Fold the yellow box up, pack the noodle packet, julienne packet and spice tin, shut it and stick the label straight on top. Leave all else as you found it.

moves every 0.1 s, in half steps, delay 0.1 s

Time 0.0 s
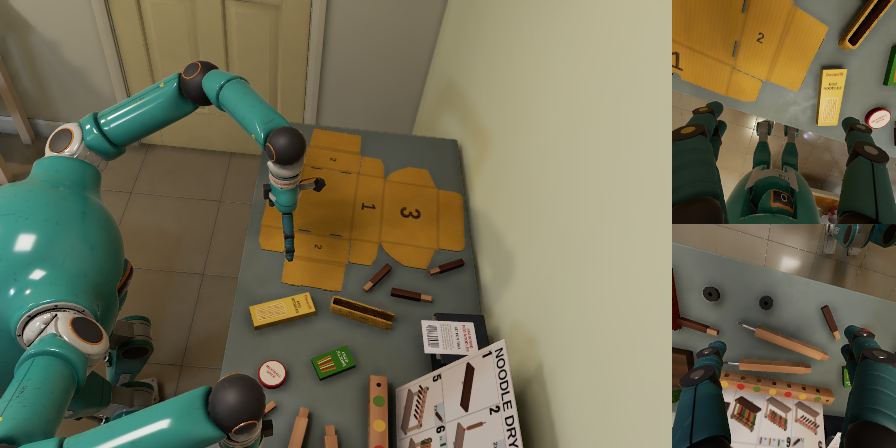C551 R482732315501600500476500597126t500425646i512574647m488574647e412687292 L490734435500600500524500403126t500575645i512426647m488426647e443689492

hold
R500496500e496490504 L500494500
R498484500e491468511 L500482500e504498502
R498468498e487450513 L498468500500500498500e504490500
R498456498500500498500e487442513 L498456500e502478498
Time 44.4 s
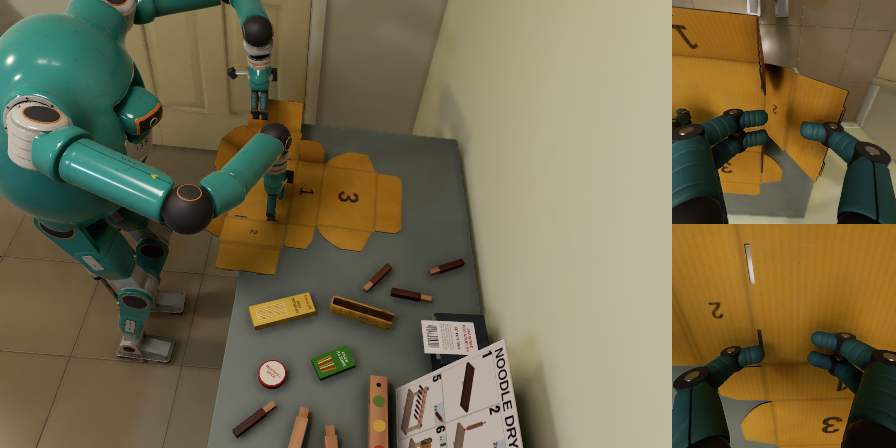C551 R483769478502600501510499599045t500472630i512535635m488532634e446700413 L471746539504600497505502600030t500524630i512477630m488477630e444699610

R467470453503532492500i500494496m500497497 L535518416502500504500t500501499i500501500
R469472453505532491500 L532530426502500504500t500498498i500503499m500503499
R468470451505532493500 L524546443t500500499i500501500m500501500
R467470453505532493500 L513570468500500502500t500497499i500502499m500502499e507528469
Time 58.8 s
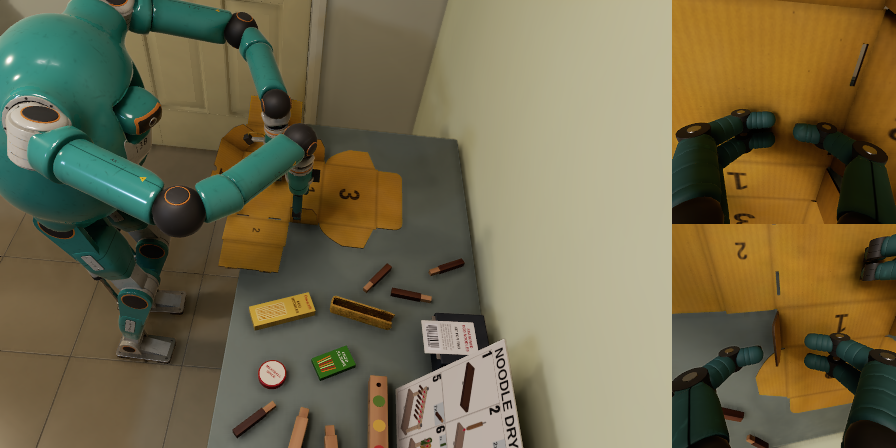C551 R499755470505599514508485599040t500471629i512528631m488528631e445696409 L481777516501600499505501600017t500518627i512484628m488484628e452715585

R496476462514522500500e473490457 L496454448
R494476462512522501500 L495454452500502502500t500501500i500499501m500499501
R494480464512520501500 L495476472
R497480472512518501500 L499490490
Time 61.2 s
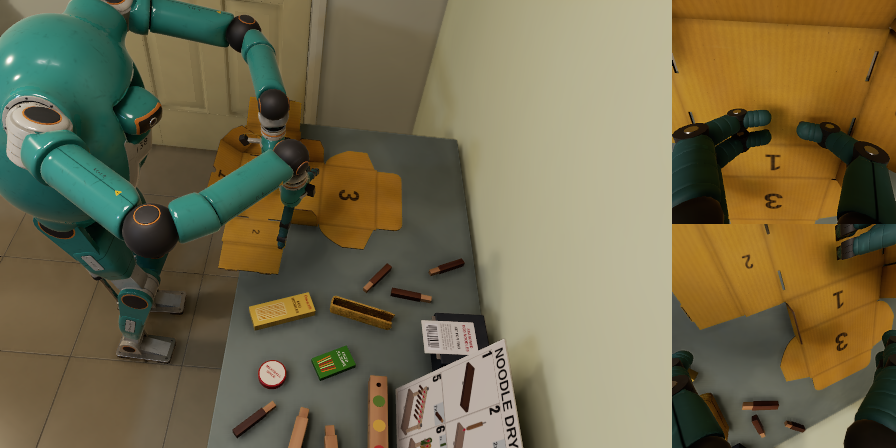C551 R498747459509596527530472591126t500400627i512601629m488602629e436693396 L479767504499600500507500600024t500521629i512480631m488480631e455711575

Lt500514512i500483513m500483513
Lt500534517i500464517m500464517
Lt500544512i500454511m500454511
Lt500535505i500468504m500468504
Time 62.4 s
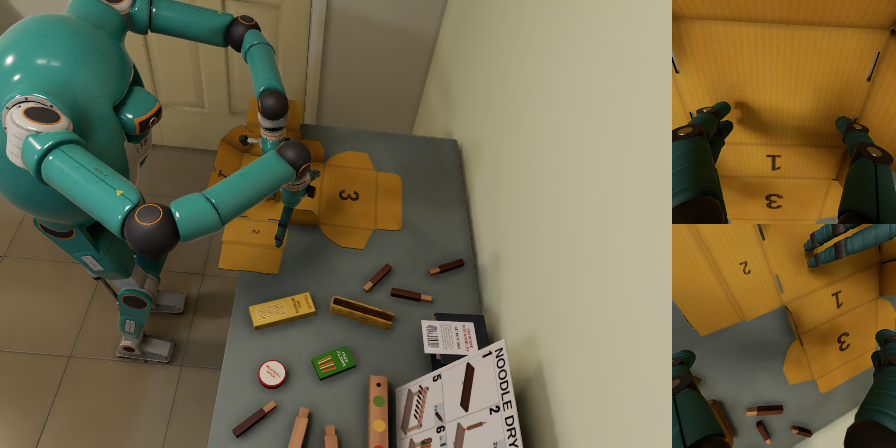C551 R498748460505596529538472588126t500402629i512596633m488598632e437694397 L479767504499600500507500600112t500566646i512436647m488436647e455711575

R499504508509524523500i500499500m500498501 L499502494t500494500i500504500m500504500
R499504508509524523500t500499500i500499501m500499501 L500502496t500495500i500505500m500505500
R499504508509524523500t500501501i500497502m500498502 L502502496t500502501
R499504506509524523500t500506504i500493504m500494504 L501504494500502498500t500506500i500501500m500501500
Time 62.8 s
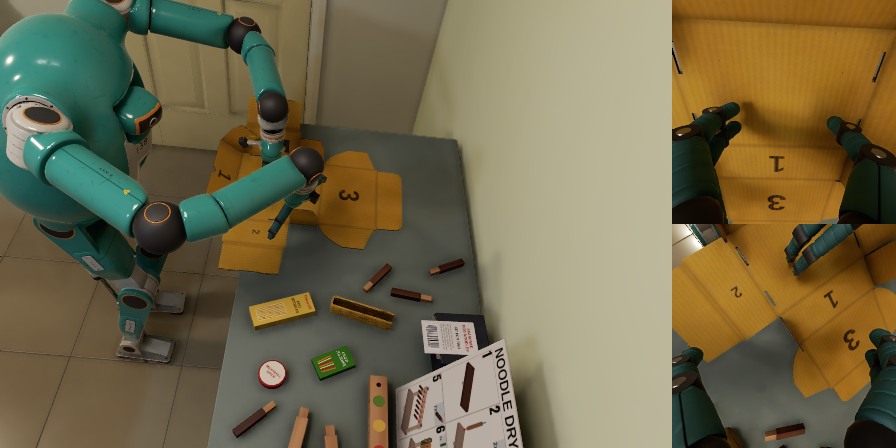C551 R497748461495594535556474579126t500406633i512592634m488594634e439696400 L479768503499600500507500600097t500558646i512444647m488443647e455711573

R499504508509524523500t500502501i500499500m500500499 Lt500498499i500501500m500502500
R499504508508524521500i500502498m500500499 L500502496t500496499i500501500m500501500
R499504508508524521500t500498499i500504498 L500502496t500489500i500508500m500508500
R499504506509524523500 L499504494t500499500i500501500m500501500
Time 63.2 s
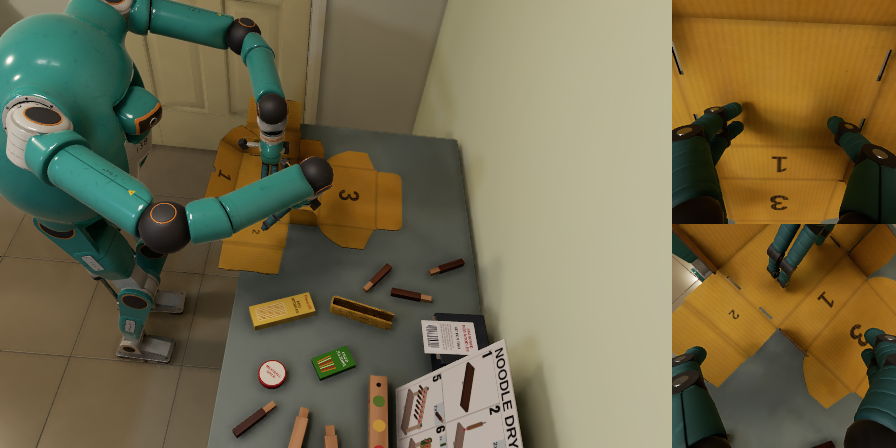C551 R497749464485588544575481563126t500408634i512590636m488591635e440699402 L479769502500600500508500600093t500557645i512446646m488446647e455711573

R499504506509524523500 L500508496t500499500i500499500
R499504508509524523500 L500514498
R497504508511524523500e500508502 L500522498
R497504508511524523500 L500526500
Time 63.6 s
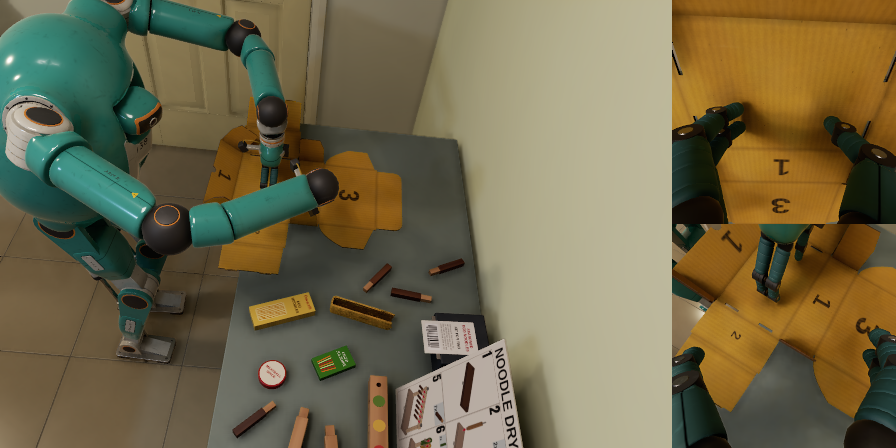C551 R496750465479582554588492547126t500407634i512592635m488592635e441702404 L479770501500600500508500600089t500554646i512448647m488448647e455712572

R499504506509524523500 L500522500
R499508506509524523500 L498524502
R501506506508524521500 L498526502t500501500
R501504506508522521500 Li500499501
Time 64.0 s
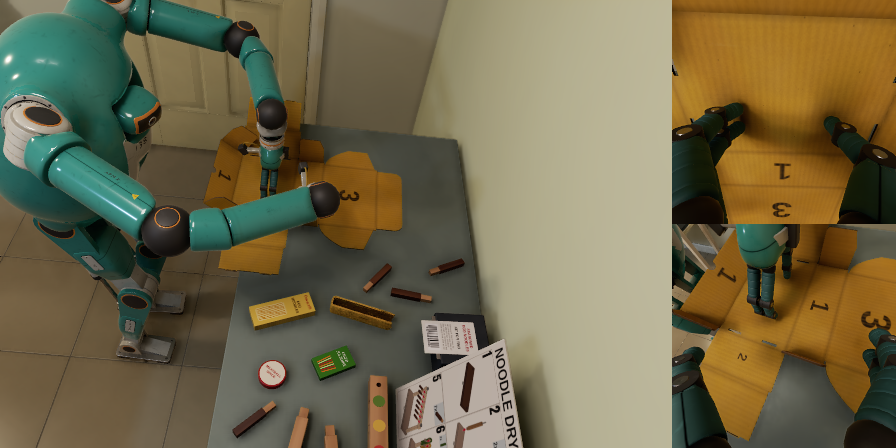C551 R495750467476573564595505529126t500407634i512592635m488592635e440704404 L479772500501600499508501600089t500554645i512448646m488448646e455713572

R500500504506516515500 Li500498501m500498501
hold
R504498500 Li500497501
Lt500500501m500497501
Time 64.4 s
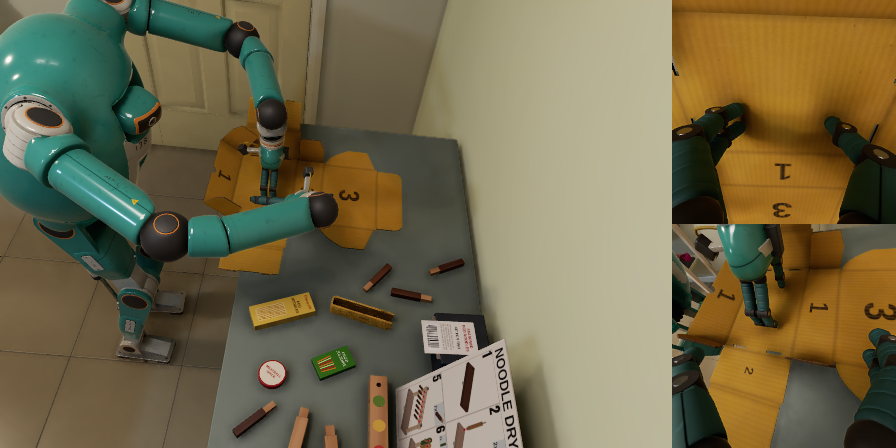C551 R495751468476568569597515519126t500407634i512592635m488592635e439707403 L479772500501600498508502600089t500555645i512448646m488448646e455713572

hold
Lt500500501i500497501
Lt500500501i500496501m500497500
Lm500496500
R504498500
R506496499
Li500496501
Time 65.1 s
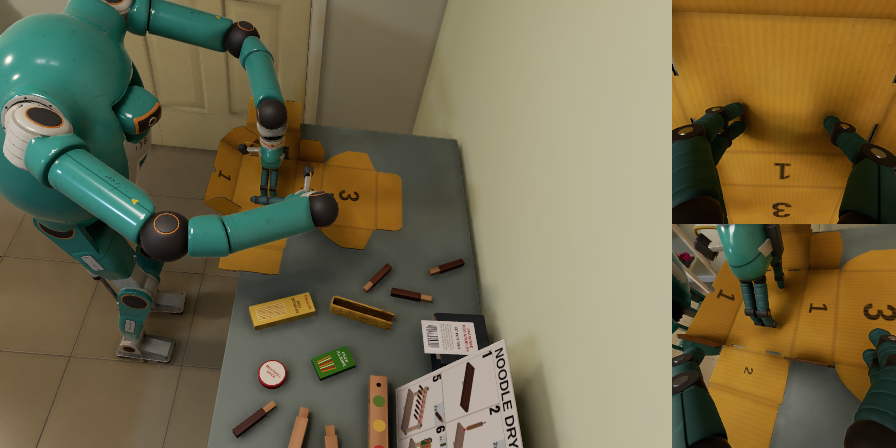C551 R495751468476568569597515519126t500407634i512592635m488592635e440706403 L479772500500600499508501600089t500554646i512448647m488448647e455713572

R504498500 Lm500496500
Li500495501m500496500
hold
R502504500502500500500 Lm500499500
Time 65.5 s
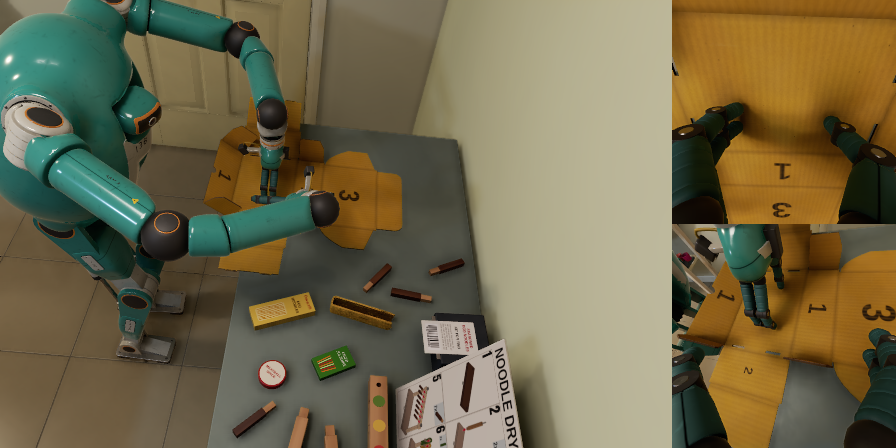C551 R496750468476568569597515519126t500407634i512592635m488592635e440706403 L479772500500600499508501600090t500554646i512448647m488445647e455713572

R500528502512500501500 L498530502m500502500
R498560504524502499500 L498532502t500501500
R498576504530502499500 L498534502i500494500
R498572502528500501500
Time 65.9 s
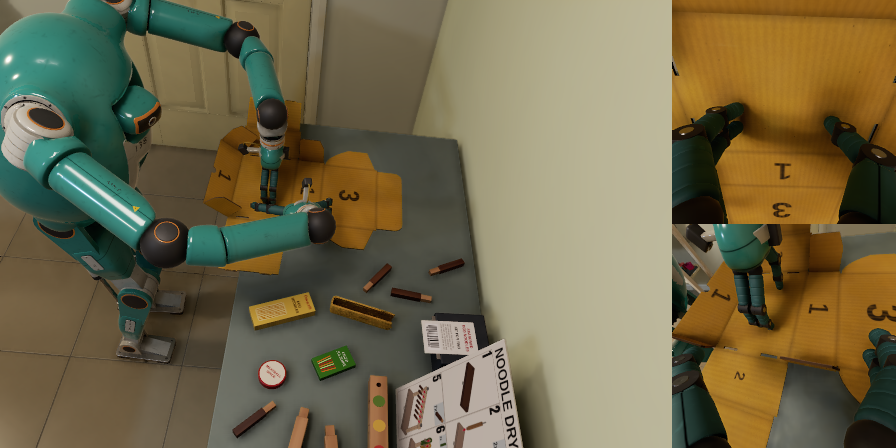C551 R495759469477559577597512520126t500407634i512592635m488592635e438712403 L479772500500600499508501600090t500554646i512448647m488446647e455713572

R490546501519498504500e493536509 L498534504m500501500
R480518500508496503500 Li500492500m500501500
R477492496508496497500
R480480498511498491500 Lm500502500
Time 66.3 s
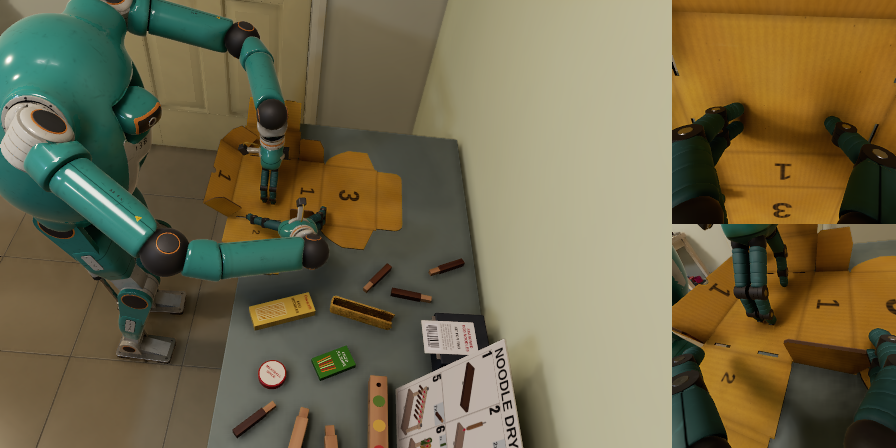C551 R491767470475549583597510523126t500407634i512592635m488592635e436722405 L479772500500600499508501600090t500555645i512448646m488446646e455713572

R478478498515500486500
R474476501517502486500 Lt500499501i500491501
R470478501519500488500
R466478502519500492500 Lm500503501
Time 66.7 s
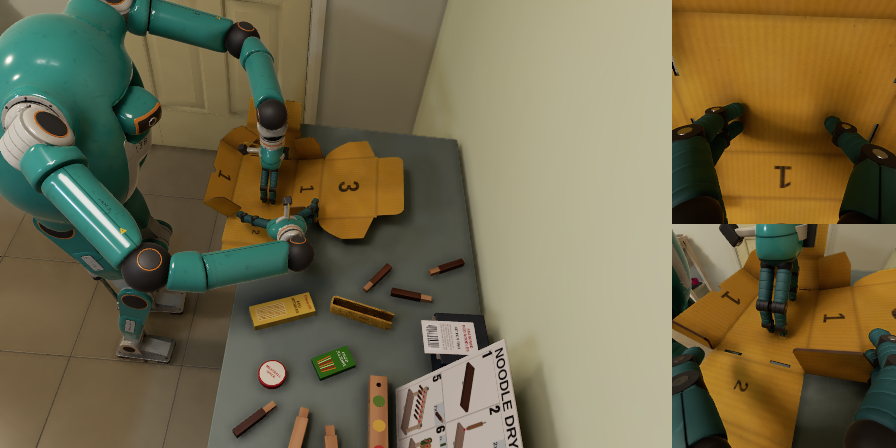C551 R486761470480542588597498523126t500407634i512592635m488593634e429723397 L479772500500600499509501600090t500554645i512448646m488446646e455713572

R462482502520500496500
R458484501518498498500m500498501
R456488501518498502500 Li500491500
R454492501521498508500m500498502e460532484
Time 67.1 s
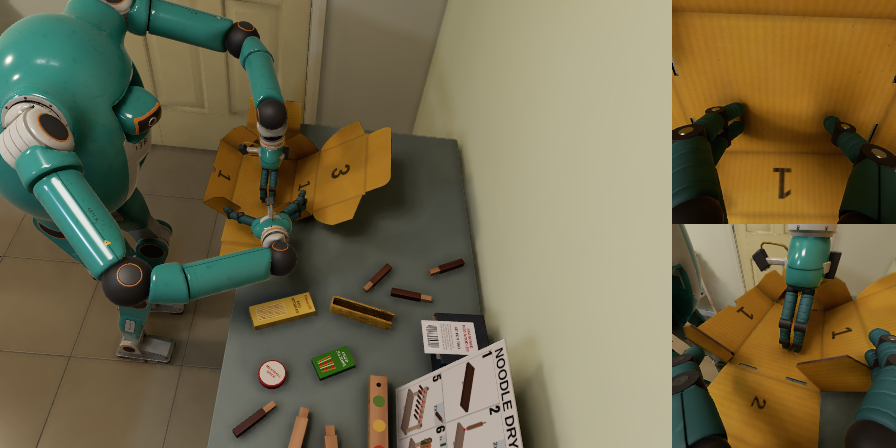C551 R479757470481532593597491523126t500407634i512592635m488593634e422726390 L479772500500600499509501600089t500554646i512448647m488447647e455713572

R452494501519498512500e457542491
R452498503516500514500m500497502e455542493 Li500490500
R463504508512508515500m500495503e456532489
R473506513505516511500m500494503e454526485 Lt500501500
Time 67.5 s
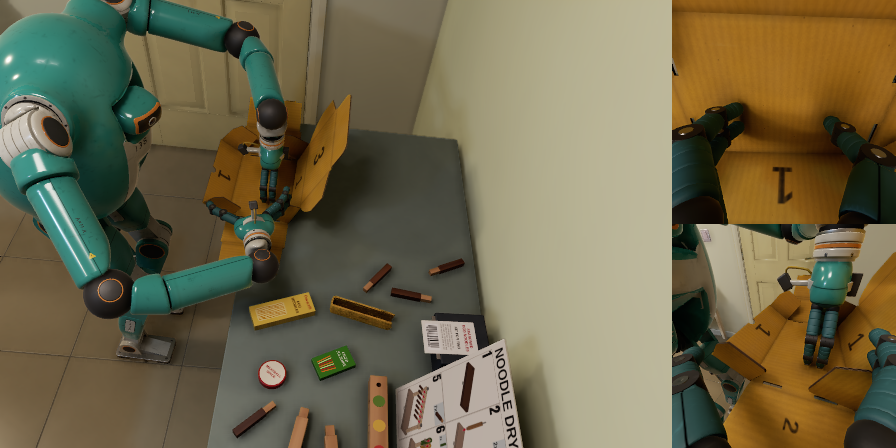C551 R469755471480518596597494522126t500407634i512592635m488595633e412734387 L479772500500600499509501600089t500554646i512448647m488447647e455713572

R486508520501524508500m500494503e450526485 Lm500503500
R498508522500530504500t500504503i500497502m500494504e450522487
R504508520500530502500t500512509i500489508m500489508
R506508513500526502500t500512508i500488508m500489508
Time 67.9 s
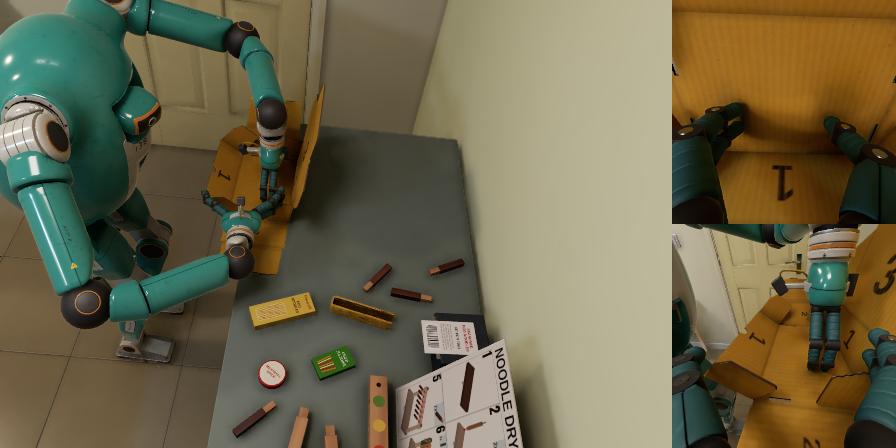C551 R466755475499515599600495502126t500409635i512591636m488591635e402738384 L479772500500600498509502600089t500554645i512448647m488447647e455713572

R509508505500514502500t500513508i500487508m500488508 Li500489500
R514508496t500512505i500487506m500487508
R513506494t500504502i500488504m500487506 Lm500501500
R512508497t500495497i500490502m500487504
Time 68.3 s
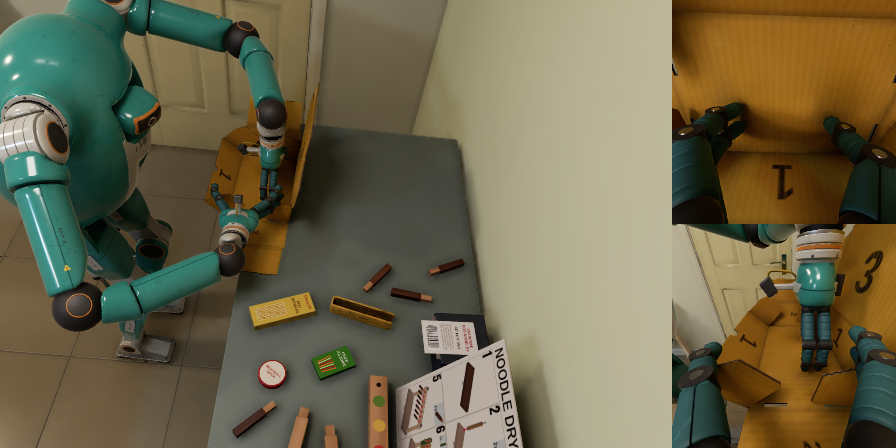C551 R467755476507515599600495494126t500421643i512577644m488582642e398739383 L479772500500600498509502600089t500554645i512447647m488448647e455713572

R510508497i500493501m500488503
R510508497i500492500m500490501 Lt500502500
R510508499i500489500m500485501
Rt500508505i500498501m500496502
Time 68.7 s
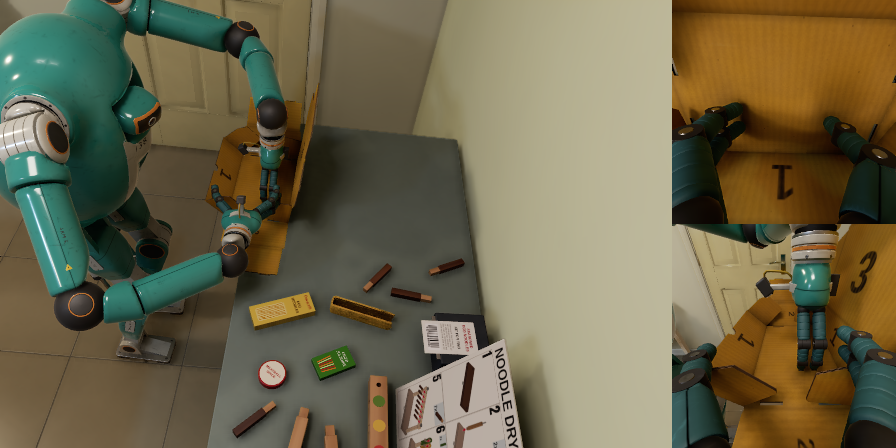C551 R469755476507515599600495493126t500416640i512564647m488568646e399739383 L479772500500600498509502600089t500553645i512447647m488448646e455713572

R508508501t500516507i500496502m500493503 Lt500502501m500500501
R510510501t500523509i500491503m500489504 Li500489499
R510512501500502500500t500521506i500488502m500485503 Lm500499500
R508512501t500519505i500487500m500483501 Lt500503501i500489499
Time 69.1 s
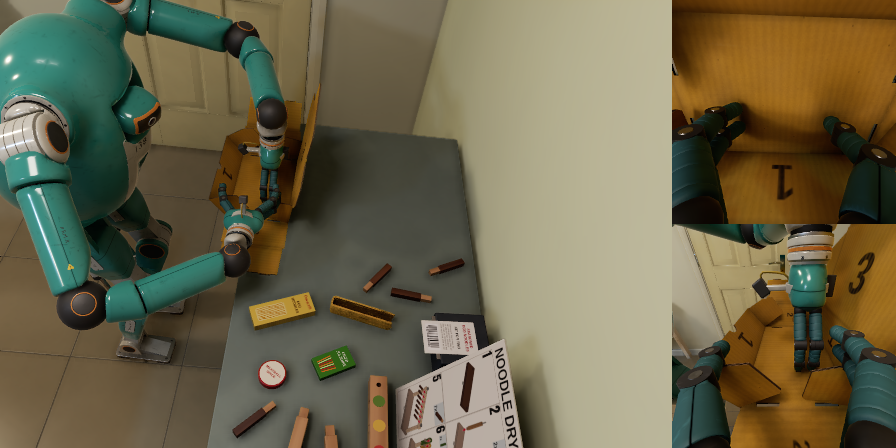C551 R470754476507515599600496493109t500433648i512556649m488562648e400739384 L479772500500600499509501600091t500554645i512443647m488448647e455713572

R506512501t500514502i500490499m500486500 Li500502500
R506512503498500498500t500511501i500492499m500488500 Li500508501m500497501
R506512503t500511498i500492498m500488499 Li500509500
R508514501500500498500t500511497i500490498m500486499 Li500503501
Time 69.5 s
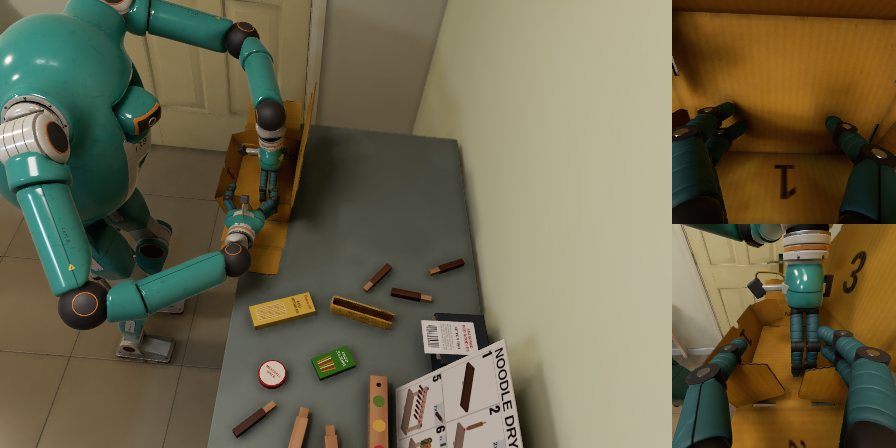C551 R471755476508516598600494492079t500450650i512543648m488549648e401739384 L479772500501600499509500600094t500556646i512440646m488450646e455713571

R508514503t500512496i500490498m500485498 Lt500495500i500504501m500500501
R506512503500500498500t500511496i500495499 Lt500492500i500505501m500502501
R506512501500500498500t500506497i500502500m500497499
R508512501500502498500t500499498i500506500m500503500
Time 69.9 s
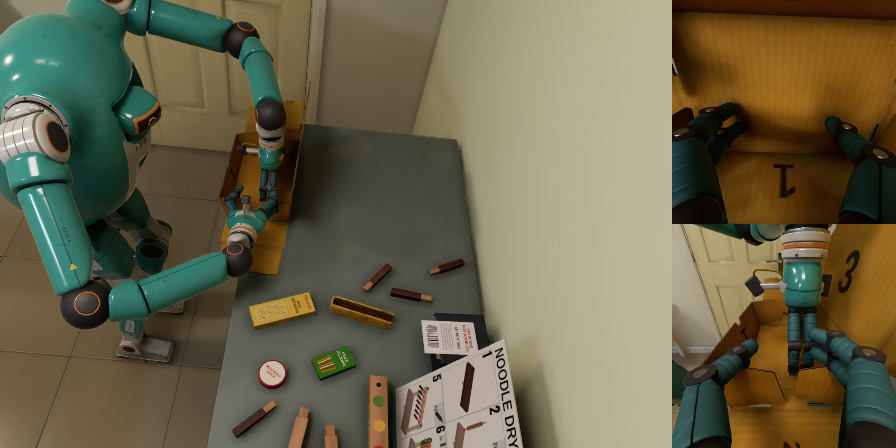C551 R472755476509516598599492492055t500464646i512534646m488537646e401740385 L479772500501600499509501600093t500555645i512441646m488449646e455713571

Rt500494500i500508500m500505500 Lt500494501i500505501m500502501
Rt500493500i500507500m500505500 Lt500495501i500504501
Rt500493501i500506501m500504501 Lt500496501m500501501
Ri500504500m500503500
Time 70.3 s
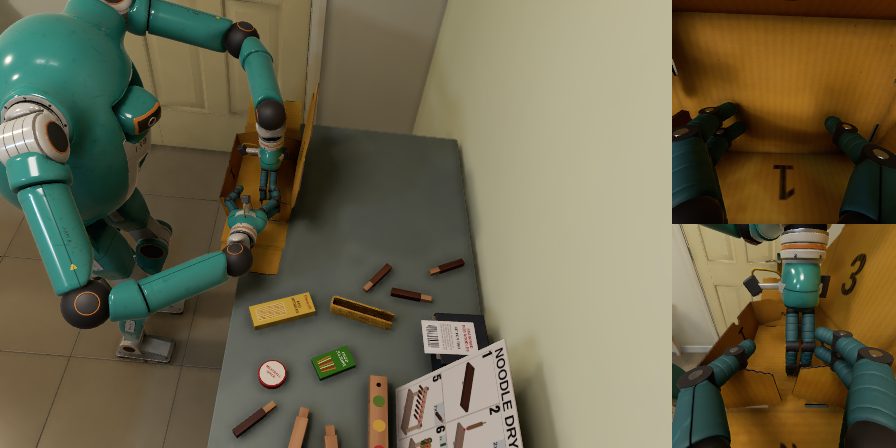C551 R473755476510516598599491492067t500459645i512542646m488543646e401740385 L479772500501600499509501600093t500555645i512441646m488449646e455713571

Rt500496500i500503500m500502500
Rt500497500m500501500 Li500503501
Rt500497500i500502500
hold
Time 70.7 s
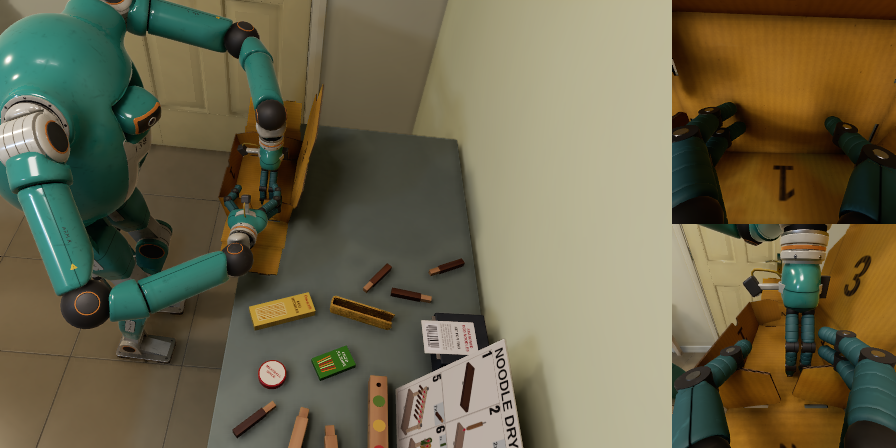C551 R473755476510516598599491492074t500455646i512545647m488547646e401740385 L479772500501600499509501600093t500555645i512441646m488449646e455713571

R504516500t500498500 L501526506
R504520500i500501500m500500501 L501502506
R502524500500500502500t500508500i500487500m500486500 L499470508t500495501i500505501m500508501
R500524498t500511499i500484499m500483499 L498430514494498499500t500493500i500507501m500511500
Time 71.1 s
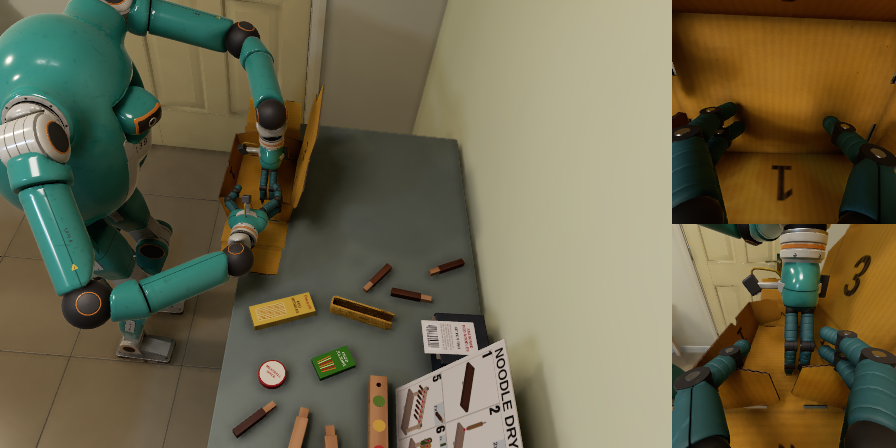C551 R473755477510515598599490492076t500454646i512546647m488547647e402740385 L479771501500600500509500600089t500552646i512442647m488449646e455713572

Rt500513499i500484499m500483499 L493406523483498496500t500493500i500506501m500510500
Rm500490499 L491414531483498496500t500501500i500503500m500503500
Ri500496500m500495500 L496454521490500497500t500496499i500509499m500505500
Rt500501500i500501500m500499500 L499490506t500494499i500510499m500505500
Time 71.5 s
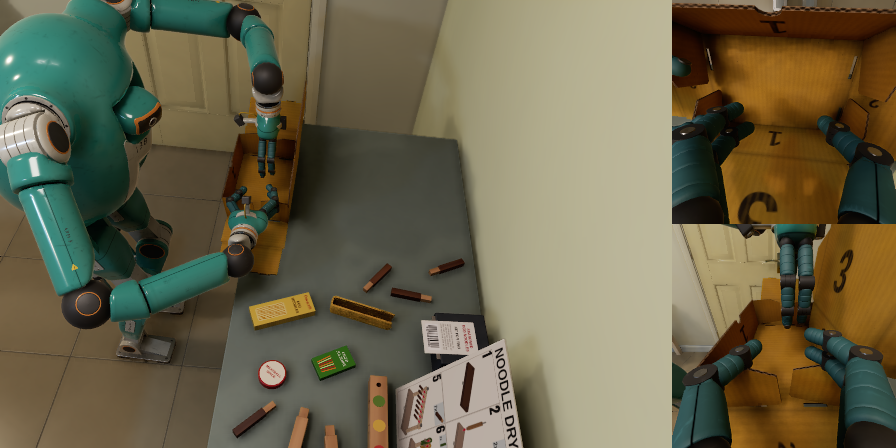C551 R473756476510516598599490492046t500467645i512530646m488531646e401741385 L477754505503600491508509599076t500547646i512448647m488459646e455706582

Rt500499500i500503500m500501500 Lt500491500i500511500m500505500
R500518500t500498500m500502500 Lt500491500i500512500m500505500
R502500500500500500500 L502500500500500500500t500496500i500510500m500504500
Rm500502500 Lt500495500i500505500
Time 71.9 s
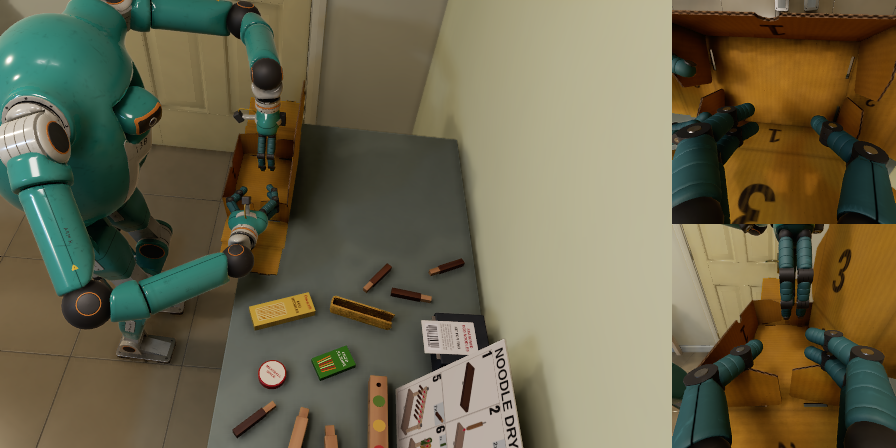C551 R473756476510515598599490492047t500467645i512532646m488531646e401741385 L477752506504599489508510599057t500538645i512462647m488464646e455706583

L500502500t500499500i500501500m500501500
Lt500495500i500502500m500504500
Lt500492498i500506499m500507499
Rt500499500i500501500 Lt500491498i500507499m500508499
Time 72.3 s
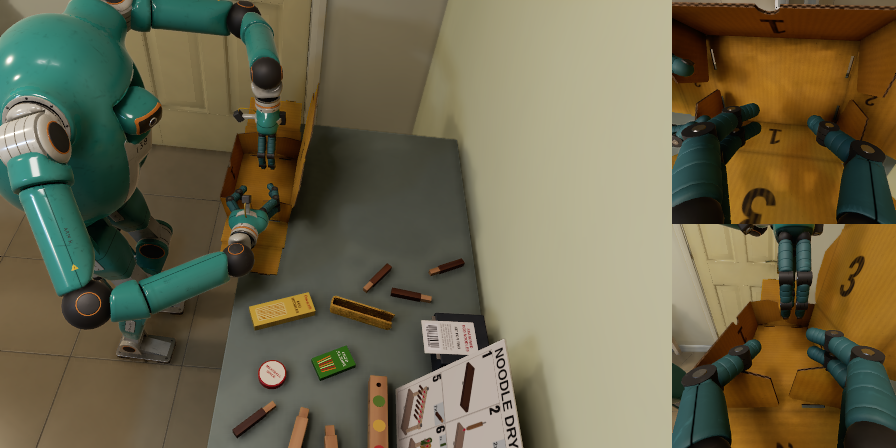C551 R473755476510515598599489492050t500466645i512532646m488534646e401740385 L477752506504599489508511599050t500534645i512466647m488467646e455706583

R498512500t500498501i500502501m500500501 L499498508496500500500t500502500i500500501m500498500
R498518502500500504500 L497484530488500501500i500497501
R496524502 L493472549484500502500
R496528502499500506500i500501500m500499500 L492468555482500502500t500502501
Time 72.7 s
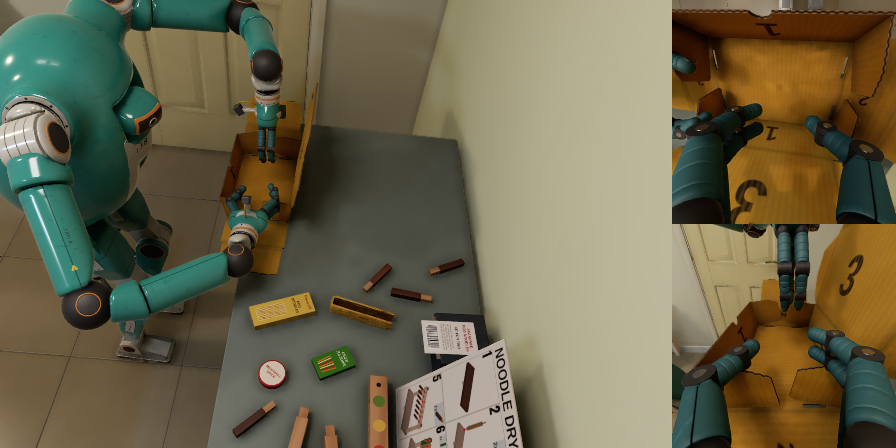C551 R473755476510515598599490492053t500464645i512534647m488535647e401741385 L477749510504599483508516598048t500533645i512468647m488468646e453706588

R496532500 L493468561478500502500
Rt500498500 L493472579474502505500
L490474594470502503500
L489474600470502503500
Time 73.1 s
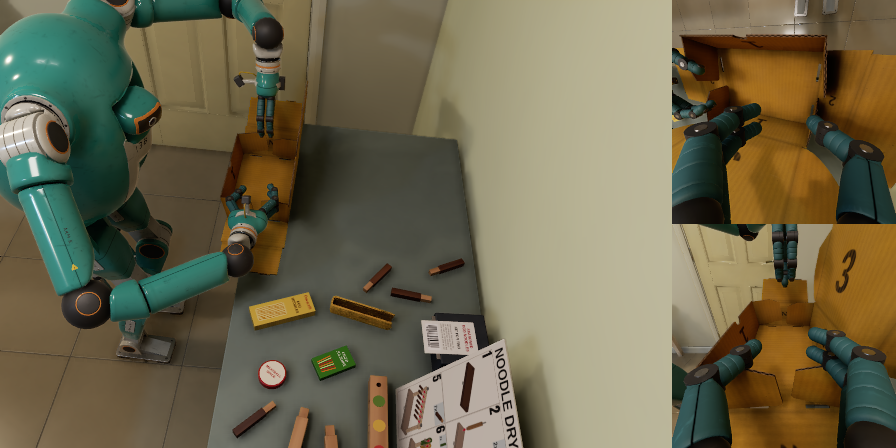C551 R472756477509515598599491492049t500467645i512534647m488533647e401741386 L474741525502594466508534594050t500534646i512467647m488467646e444706607

L489476600470502503500
L491480596470502503500
L492492591468500504500
L494512587468496504500
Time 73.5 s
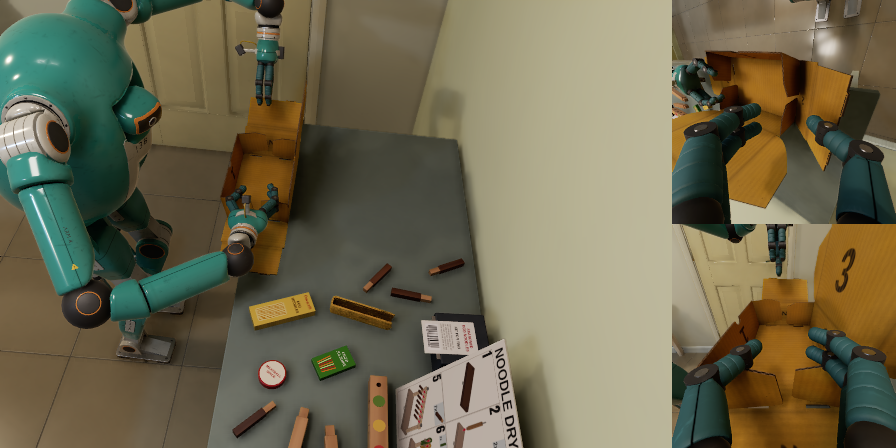C551 R472756477509516598599492492049t500467645i512534647m488532647e401741386 L472736547500583445508555583050t500534646i512467647m488467646e424707630

L493530583466494506500
L493544579466494506500
L494552575466492506500
L494554575466492506500e437534515
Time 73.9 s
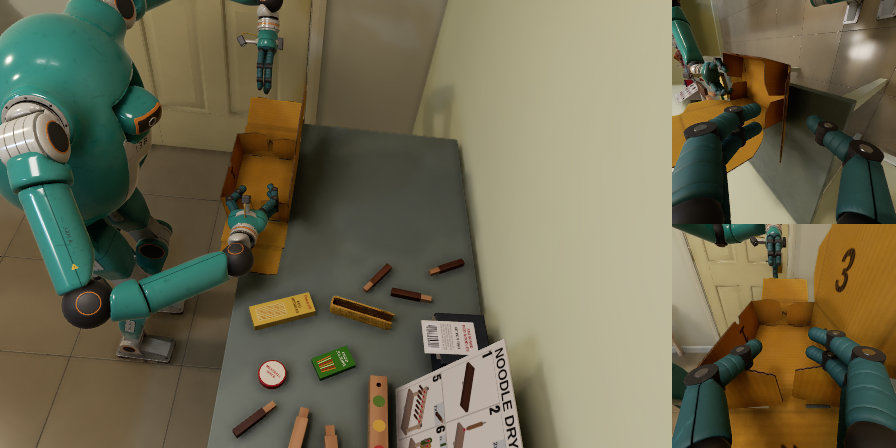C551 R472756477509516598599492492049t500467645i512534647m488532647e401741386 L470743565501566425502575566050t500534646i512467647m488467646e405710640

L495546563472492505500
L498524532486496502500
hold
hold
